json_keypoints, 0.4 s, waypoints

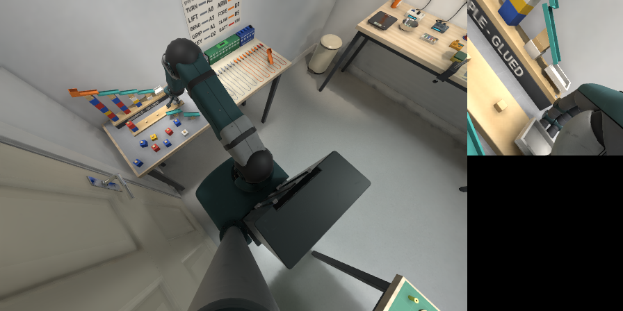R 726 2 814, 10 -14 -99, 98 17 7, 35, tips 15 22 124, 21 72 125, 5 71 125. Base. Camera -16 138 1583, 28 -23 -93, -62 -78 0
{"arm": {"points": [714.8, 18.8, 932.3, 699.4, -2.4, 812.0, 753.3, 7.1, 816.0], "thumb": [15.0, 21.5, 124.4], "index": [21.4, 71.9, 125.2], "middle": [4.5, 70.9, 124.7]}, "base": [0.0, 0.0, 0.000]}

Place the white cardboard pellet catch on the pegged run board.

{"arm": {"points": [714.7, 19.1, 929.5, 699.9, -2.1, 809.2, 752.8, 7.2, 813.1], "thumb": [14.8, 20.8, 124.5], "index": [20.5, 73.2, 125.3], "middle": [4.2, 72.1, 125.4]}, "base": [-0.1, 0.0, 0.000]}
